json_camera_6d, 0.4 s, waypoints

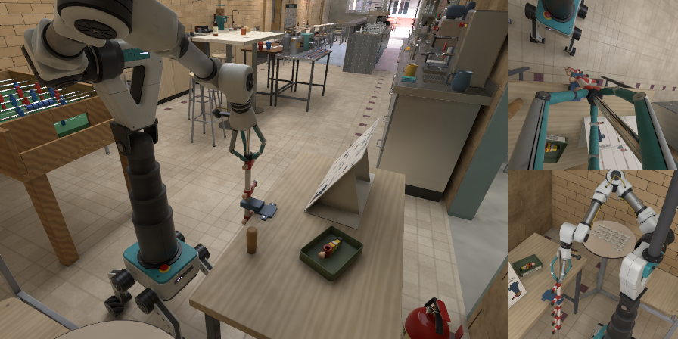R -21 -47 968, 8 65 76, 71 -57 42, 25, tips 0 -17 198, 17 11 200, -16 11 199. Base. Camera 661, 2 -86 -50
{"arm": {"position": [-0.021, -0.047, 0.968], "rotation": [-0.704, -0.503, 0.501, 0.706, -0.574, 0.416], "gripper": 0.025, "thumb": [0.000, -0.017, 0.198], "index": [0.017, 0.011, 0.200], "middle": [-0.016, 0.011, 0.199]}, "base": [0.000, 0.000, 0.000]}

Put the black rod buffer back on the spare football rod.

{"arm": {"position": [-0.020, -0.045, 0.970], "rotation": [-0.704, -0.504, 0.500, 0.705, -0.577, 0.412], "gripper": 0.033, "thumb": [0.000, -0.023, 0.198], "index": [0.022, 0.013, 0.200], "middle": [-0.020, 0.014, 0.199]}, "base": [0.000, 0.000, 0.000]}
